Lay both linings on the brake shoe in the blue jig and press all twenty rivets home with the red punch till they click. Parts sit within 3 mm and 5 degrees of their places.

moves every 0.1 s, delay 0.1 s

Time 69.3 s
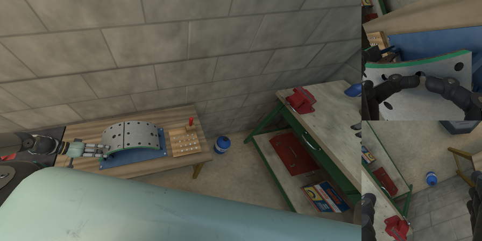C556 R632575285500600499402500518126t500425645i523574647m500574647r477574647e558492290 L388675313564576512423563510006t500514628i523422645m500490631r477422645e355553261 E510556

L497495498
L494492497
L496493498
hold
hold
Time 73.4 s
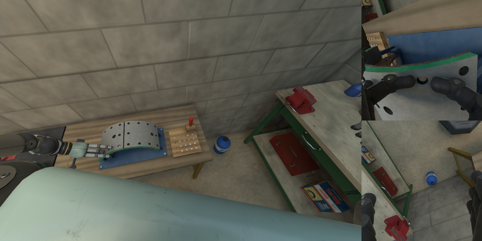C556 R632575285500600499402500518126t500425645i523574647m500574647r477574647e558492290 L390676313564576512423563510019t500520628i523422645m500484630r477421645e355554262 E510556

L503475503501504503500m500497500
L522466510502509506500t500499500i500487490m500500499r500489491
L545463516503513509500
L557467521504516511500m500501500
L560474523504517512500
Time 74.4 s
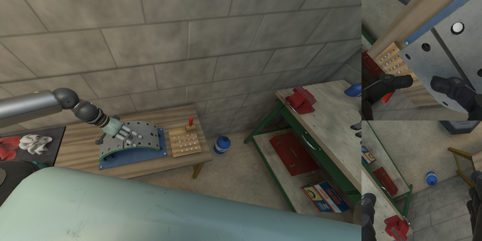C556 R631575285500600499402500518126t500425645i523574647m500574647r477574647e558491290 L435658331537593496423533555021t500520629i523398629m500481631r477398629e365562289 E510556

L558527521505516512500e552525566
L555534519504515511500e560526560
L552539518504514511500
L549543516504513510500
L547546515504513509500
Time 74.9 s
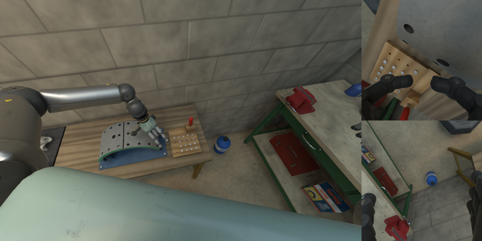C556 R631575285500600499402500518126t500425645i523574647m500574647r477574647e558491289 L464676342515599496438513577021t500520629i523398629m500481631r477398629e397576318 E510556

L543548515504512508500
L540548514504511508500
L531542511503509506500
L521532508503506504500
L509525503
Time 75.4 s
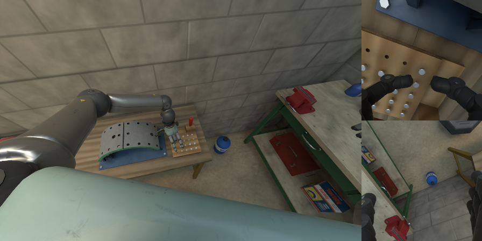C556 R631575285499600499402500518126t500425645i523574647m500574647r477574647e557491289 L484701350501600499453502588021t500520629i523398629m500481631r477398629e429589324 E510556

L503518500
L499510499
hold
hold
hold
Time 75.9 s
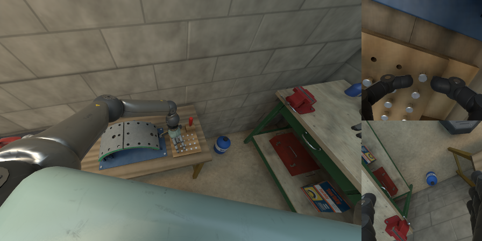C556 R631575285499600499402500518126t500425645i523574647m500574647r477574647e558491289 L486708350500600500454500589021t500520629i523398629m500481631r477398629e433592323 E510556

hold
hold
L498499498
hold
hold
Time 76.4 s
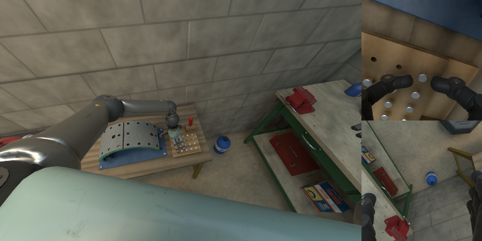C556 R631575285499600499402500518126t500425645i523574647m500574647r477574647e557491289 L485708350500600500454500589021t500520629i523398629m500481631r477398629e432592323 E510556

hold
L500500499t500499500m500502500
L500501499t500496500m500505500
Lm500505500
L499500499t500496500m500505500
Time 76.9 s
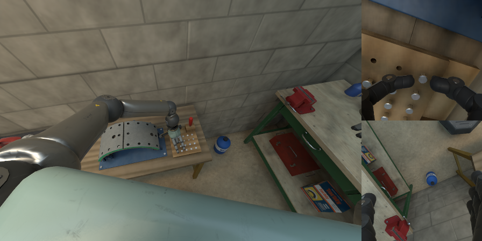C556 R631575285499600499402500518126t500425645i523574647m500574647r477574647e557491289 L486708350500600500454500589015t500518629i523398629m500485631r477398629e432592323 E510556

Lt500496500m500505500
Lm500505500
Lt500496500m500505500
Lt500500499m500501499
L499498499t500499498i500501501m500503497r500502502
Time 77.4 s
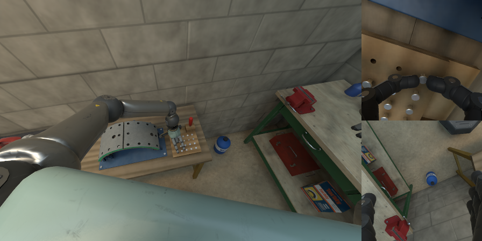C556 R631575285499600499402500518126t500425645i523574647m500574647r477574647e557491289 L486708350500600500454500589007t500515630i523398629m500490631r477398629e432592323 E510556

L499497499t500498498i500505504m500505497r500505504
L500496499i500506505m500504498r500506505
L499492499t500497498i500506505m500505498r500506505
L498480498i500506505r500506505
L494467497499499498500i500507505r500507505
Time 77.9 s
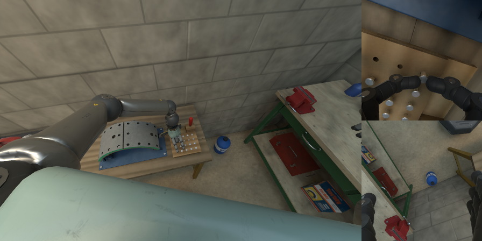C556 R631575285499600499402500518126t500425645i523574647m500574647r477574647e557491289 L485704350500600500454500589006t500514628i523405635m500491630r477405635e430590324 E510556

L483455493498495494500t500497499i500507504r500507504e459476503
L470447488496491491500i500506504r500507504
L460446484495489489500i500507504m500506497r500507504
L456450483495489488500
L452455482495488488500
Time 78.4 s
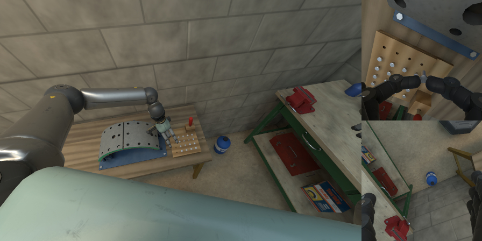C556 R631575285499600499402499518126t500425645i523574647m500574647r477574647e558491289 L470678344516599496442513581006t500514629i523415641m500491630r477415641e398577318 E510556

L449459481495488487500
L447466479495488487500
L443470478495488487500
L440477477495488487500
L439483477495488487500
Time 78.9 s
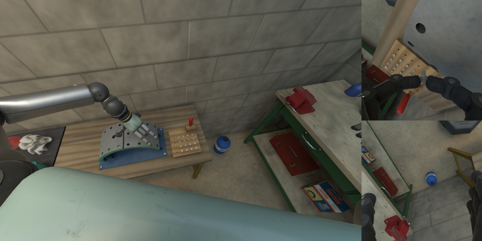C556 R631575285499600499402500518126t500425645i523574647m500574647r477574647e558491289 L441660334540592495431534564006t500514629i523416642m500491630r477416642e365564289 E510556

L438490476495487487500
L436495477496487486500
L437502477496487486500
L438508476495487487500
L440515476495487487500
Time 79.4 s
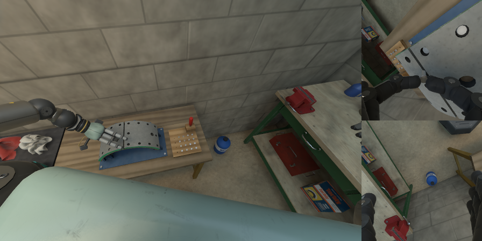C556 R631575285500600499402500518126t500425645i523574647m500574647r477574647e558492290 L407658322562579500429556542006t500514629i523416642m500491630r477416642e355552264 E510556

L442521477495487486500
L451525481496488487500
L459527484497489489500
L467525486497491491500
L477519488498493494500
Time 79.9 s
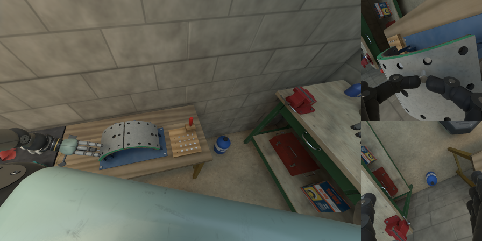C556 R632575285500600499402500518126t500425645i523574647m500574647r477574647e559492290 L381671313577563509436574522006t500514629i523416642m500491630r477416642e356557266 E510556

L487514493499495496500
L491512495499496497500
L492512495499497497500
L491512496499497497500
L494513495499497497500e508535501
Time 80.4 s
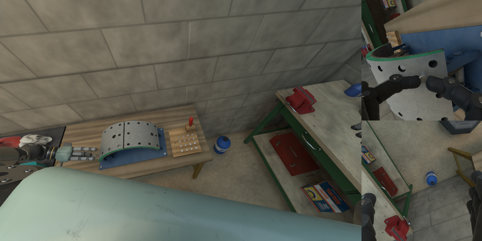C556 R632575285499600499402500518126t500425645i523574647m500574647r477574647e559492290 L374679311580558513440579516006t500514629i523416642m500491630r477416642e358569269 E510556

L502513496500497497500
L509511498
L507505500
L504501500500499500500
hold
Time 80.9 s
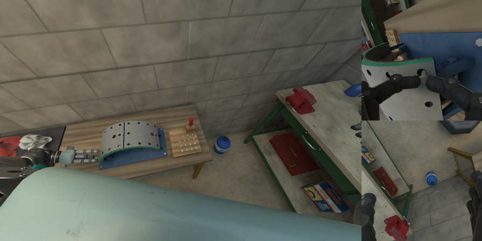C556 R632575285500600499402500518126t500425645i523574647m500574647r477574647e559492290 L376683310581556516442581514006t500514629i523416642m500491630r477416642e361577269 E510556

hold
hold
hold
L501498499
L502498499
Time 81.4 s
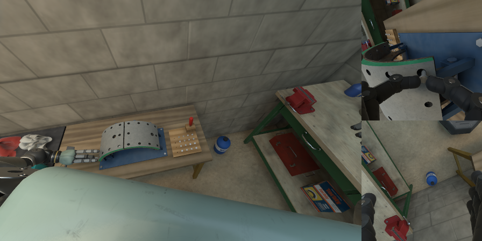C556 R632575285500600499402500518126t500425645i523574647m500574647r477574647e559492290 L376683310581556516442581513006t500514629i523416642m500491630r477416642e361577269 E510556

hold
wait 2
L501499499
L503500501
L505500502
L505500502
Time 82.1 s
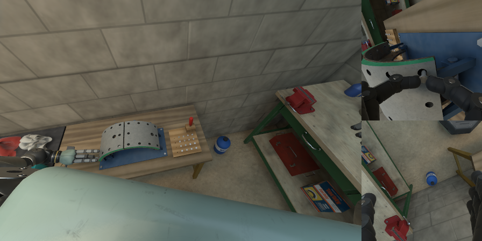C556 R632575285500600499402500518126t500425645i523574647m500574647r477574647e559492290 L377684311581556516442581513006t500514629i523416642m500491630r477416642e361577270 E510556

L505500501
L505501500
L505502501
L505502500
L505502499
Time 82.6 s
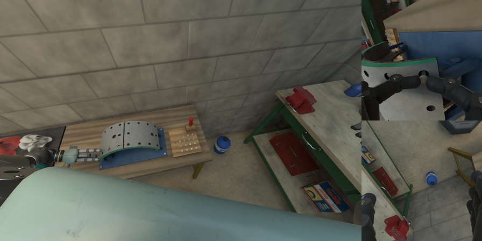C556 R632575285500600499402500518126t500425645i523574647m500574647r477574647e559492290 L379685312582556516442581513006t500514629i523416642m500491630r477416642e361577271 E510556

L505502499
L505502500
L504501500
L501499499
hold
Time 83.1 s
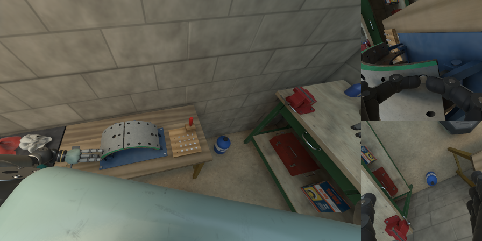C556 R632575285500600499402500518126t500425645i523574647m500574647r477574647e559492290 L380686312581556516442580513006t500514628i523416642m500491630r477416642e361577271 E510556

hold
Lt500497499i500499500m500506496r500499500
hold
hold
L502499500t500498500
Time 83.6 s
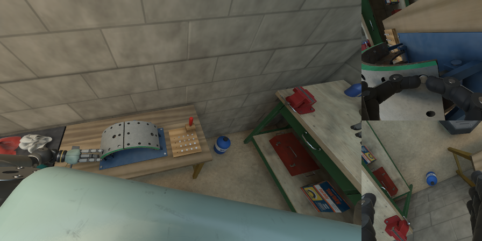C556 R632575285500600499402500518126t500425645i523574647m500574647r477574647e559492290 L380686311581556516442581513006t500514629i523415642m500491630r477415642e361577271 E510556

Lt500499500m500503499
Lt500501500m500499500
hold
hold
Lt500502500m500498500
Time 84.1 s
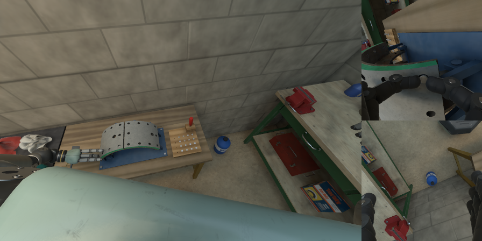C556 R632575285500600499402500518126t500425645i523574647m500574647r477574647e559492290 L380686312581556516442581513007t500515628i523415642m500490630r477415642e361577271 E510556

Lt500503500m500497500
Lt500505501m500496500
Lt500506501
hold
Lt500505501
Lt500504502
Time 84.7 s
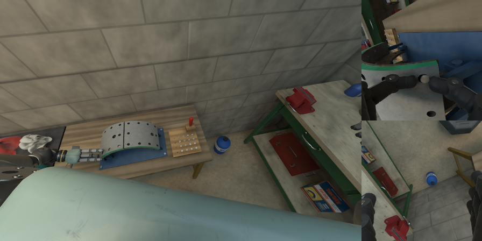C556 R632575285500600499402500518126t500425645i523574647m500574647r477574647e559492290 L381686312581556516442581513015t500519628i523415642m500486630r477415642e361577271 E510556

hold
hold
L502500499t500504502i500496497m500496500r500496497
Lt500508501i500489493m500493500r500489493
Lt500509501i500488491m500493500r500487491
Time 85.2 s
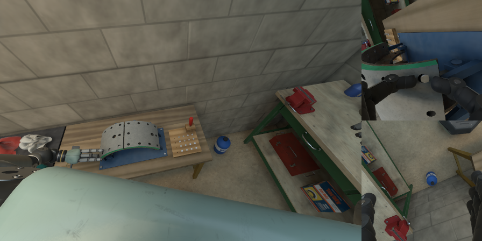C556 R632575285500600499402500518126t500425645i523574647m500574647r477574647e559492290 L380686312581556516442580513019t500521628i523413641m500484630r477413641e361577271 E510556

Lt500509502i500489491r500489491
Lt500507502i500492494m500497500r500493494
Li500494495r500495496
Lt500504502
Lt500502502r500498499
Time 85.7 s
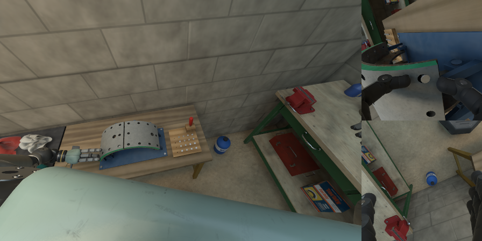C556 R632575285500600499402500518126t500425645i523574647m500574647r477574647e559492290 L380686312581556516442580513032t500528628i523399630m500478630r477398630e361577271 E510556

Li500499499
Lt500501502
L502499499t500500502r500499499
L501498499
L500498499t500499502
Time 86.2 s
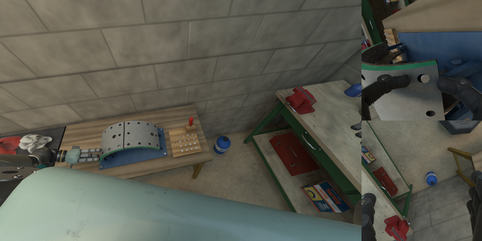C556 R632575285500600499402500518126t500425645i523574647m500574647r477574647e559492290 L380686312581556516442580513033t500528629i523398629m500478630r477399631e361577271 E510556

hold
Lt500498501
hold
Lt500498500
Lt500497499m500502500
Lt500494499m500505500
hold
Lm500505500
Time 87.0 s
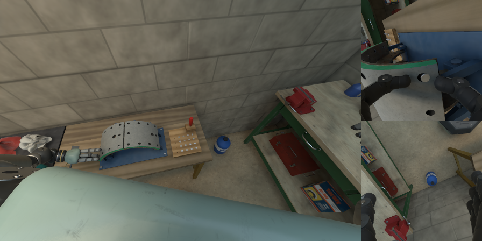C556 R632575285500600499402500518126t500425645i523574647m500574647r477574647e559492290 L380686312581556516442581513025t500523630i523398629m500481630r477399631e361577271 E510556

Lt500497499m500505500
Lt500497499m500505500
Lt500496499m500505500
Lt500496500m500505500
Lt500496500m500505500
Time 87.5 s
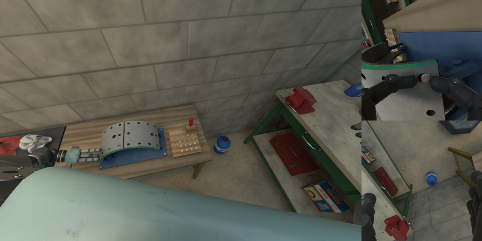C556 R632575285500600499402500518126t500425645i523574647m500574647r477574647e559492290 L380686312581556516442581513013t500519629i523398629m500488630r477399631e361577271 E510556

Lt500496500m500505500
Lt500495500m500505500
Lt500495500m500505500
Lt500499499i500501501m500503498r500499499
Lt500498497i500503503m500507495r500502502
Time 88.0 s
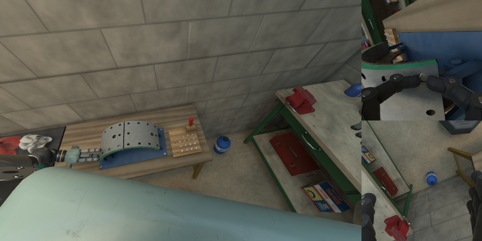C556 R632575285500600499402500518126t500425645i523574647m500574647r477574647e559492290 L380686312581556516442581513006t500515630i523398629m500491632r477399631e361577271 E510556

Li500506505m500507494r500506505
Lt500495497i500506505m500508495r500508506
L502500499i500506505m500508496r500508506
Li500506505r500507505
L503500499i500507505r500507504
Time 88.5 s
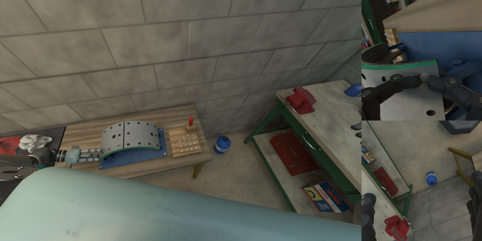C556 R632575285500600499402500518126t500425645i523574647m500574647r477574647e558492290 L380686312581556516442580513006t500516629i523405635m500492631r477408637e361577271 E510556

Li500507504r500506504
Li500507504r500505503
Li500507504r500505503
Li500507504r500503501
L501499499
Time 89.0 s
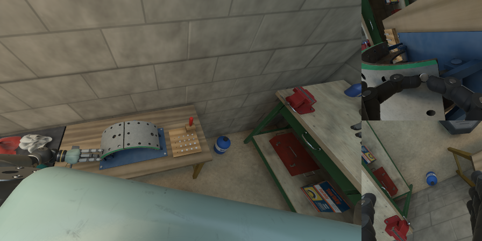C556 R632575285500600499402500518126t500425645i523574647m500574647r477574647e559492290 L380686312581556516442580513006t500516629i523415642m500492631r477416643e361577271 E510556

Li500504502r500502501
Li500503501r500504502
hold
Lt500496498m500507496r500502501
Lt500498500i500499500m500503499r500499499
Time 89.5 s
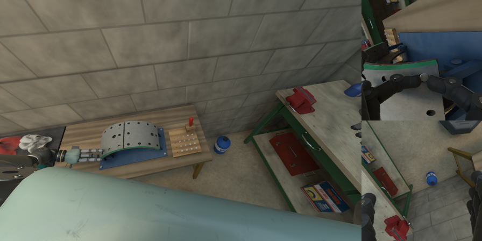C556 R632575285500600499402500518126t500425645i523574647m500574647r477574647e559492290 L380686312581556516442581513006t500516629i523421645m500492631r477421645e361577271 E510556

Lt500501500m500499500r500497499
hold
Lt500502500m500499500
Lm500498500
Lt500504500m500497500r500501500
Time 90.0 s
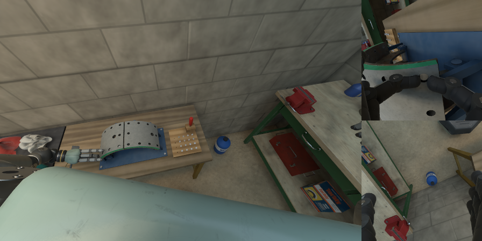C556 R632575285500600499402500518126t500425645i523574647m500574647r477574647e559492290 L380686312581556516442581513008t500516629i523420644m500491631r477417643e361577271 E510556

Lt500506500m500496500
Lt500507500
hold
Lt500504501
Lt500501501
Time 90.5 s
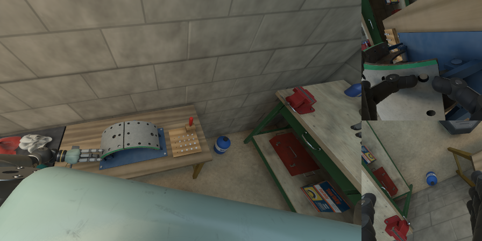C556 R632575285500600499402500518126t500425645i523574647m500574647r477574647e559492290 L380686312581556516442581513018t500523629i523420644m500487631r477418644e361577271 E510556

Lt500499501
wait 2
Lt500499500
Lt500499500
Lt500499500
L502499499
Lt500499500
hold
L502499499t500499500
hold
L501494499500501501500t500502500i500491495m500494499r500491495
L497484498500501502500i500487492r500486492
L498477499500500503500t500501500i500486492m500496500r500487491
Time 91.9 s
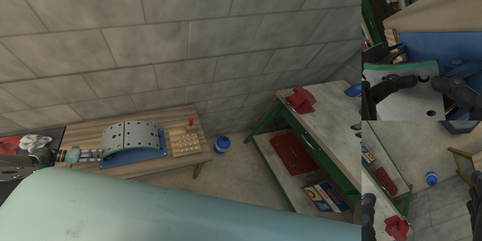C556 R632575285500600499402500518126t500425645i523574647m500574647r477574647e559492290 L380684312581557515442580514020t500522629i523416642m500484631r477414641e360572271 E510556

L507476500500500503500t500499500i500487491r500490492
L515478501500501503500t500498500i500490492r500492493
L518479501500501504500i500493494r500493495
L519478501500501504500
Re500500500 L527474502499502506500t500499500e495476482
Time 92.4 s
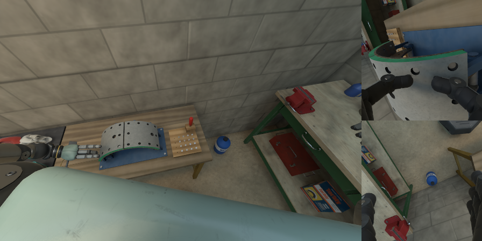C556 R632575285500600499402500518126t500425645i523574647m500574647r477574647e559492290 L386673312577562515437576514022t500521629i523401633m500482631r477398630e355556264 E510556

L540465504499503509500i500496496
L551462505499504511500
L559464506499504513500
L563473506499504514500
L565483507499504514500r500500499
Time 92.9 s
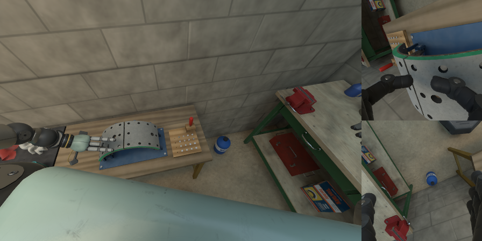C556 R632575285500600499402500518126t500425645i523574647m500574647r477574647e558492290 L410656316564576510424562517021t500520629i523401632m500482631r477398630e354545256 E510556

L565494508499504514500
L565503508499504514500r500499499
L564512508499504514500
L562520507499503514500
L560527507499503514500e539548571
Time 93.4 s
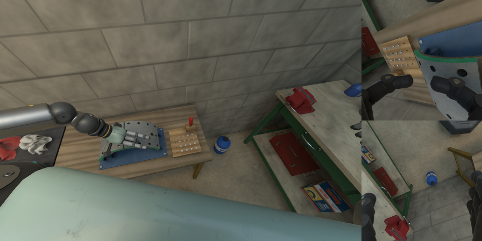C556 R631575285500600499402500518126t500425645i523574647m500574647r477574647e558492290 L444657320543590504412541523021t500520629i523401632m500482631r477397629e361564281 E510556

L557531507500503513500e552544570
L556535506500503513500
L554538505500503513500
L551540505500503512500
L551543505500503511500
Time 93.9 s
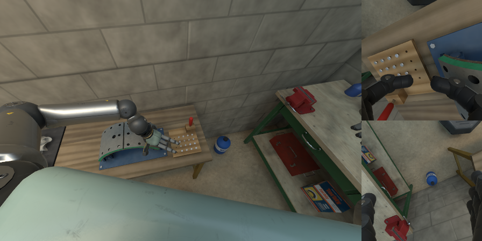C556 R631575285500600499402500518126t500425645i523574647m500574647r477574647e558491289 L474677324520598502406519527021t500520629i523401632m500482631r477397629e394586312 E510556

L548544505500503511500
L547544505500503510500
L540539504500503508500
L529533502500502506500
L516525501501501504500
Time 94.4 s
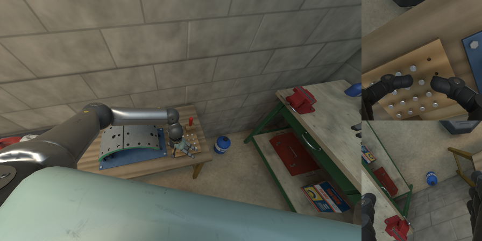C556 R631575285499600499402500518126t500425645i523574647m500574647r477574647e557491289 L497700326502600499405502532021t500520629i523401632m500482631r477397629e430599318 E510556

L506519500
L500513500
L498506500
hold
hold
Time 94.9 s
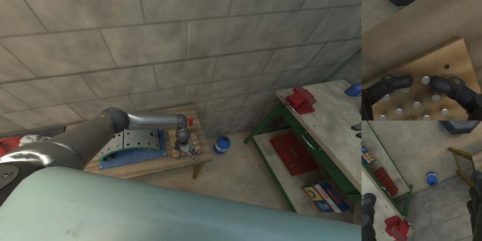C556 R631575285499600499402500518126t500425645i523574647m500574647r477574647e558491289 L500708327500600500406500533021t500520629i523401632m500482631r477397629e435602317 E510556

hold
hold
hold
L498499499
L497499499
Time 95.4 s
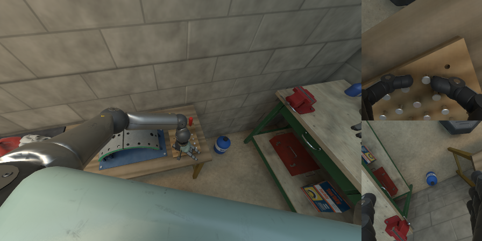C556 R631575285499600499402500518126t500425645i523574647m500574647r477574647e557491289 L500708327500600500406500533021t500520629i523401632m500482631r477397629e435602317 E510556

hold
hold
hold
L499500501t500497500i500496497m500504500
L498500501t500495500m500505500
Lm500505500
